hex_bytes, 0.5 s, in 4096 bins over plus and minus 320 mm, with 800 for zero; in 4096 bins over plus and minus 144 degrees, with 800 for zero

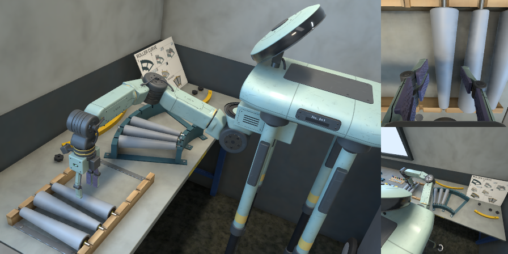R -234 785 821, 1 100 0, -40 0 -92, 56. Base. Camera 1668, 7 53 85, 99 -14 0

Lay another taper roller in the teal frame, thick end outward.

803805826800800800897800800800
